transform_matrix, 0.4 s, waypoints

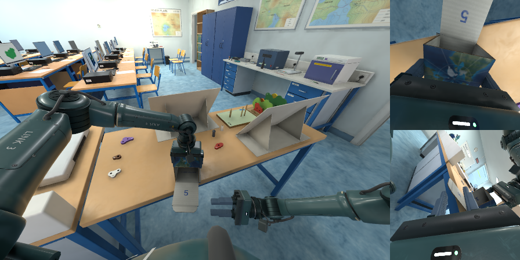R 331 -24 24, -14 99 0, 36 5 93, 38. L 470 99 64, 0 1 -100, -11 99 1, 102. Base. Camera 114 13 522, 79 12 -60, 15 -99 0
right matrix: -0.923 0.358 -0.140 0.331 -0.131 0.050 0.990 -0.024 0.361 0.932 0.001 0.024; gripper: 0.038
left matrix: -0.993 -0.114 -0.003 0.470 -0.114 0.993 0.009 0.099 0.002 0.009 -1.000 0.064; gripper: 0.102
base: 0.000 0.000 0.000

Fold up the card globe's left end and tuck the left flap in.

right matrix: -0.991 0.034 -0.133 0.323 -0.132 0.007 0.991 0.020 0.034 0.999 -0.002 0.003; gripper: 0.024
left matrix: -0.994 -0.112 -0.010 0.470 -0.112 0.994 -0.001 0.101 0.010 0.001 -1.000 0.057; gripper: 0.095
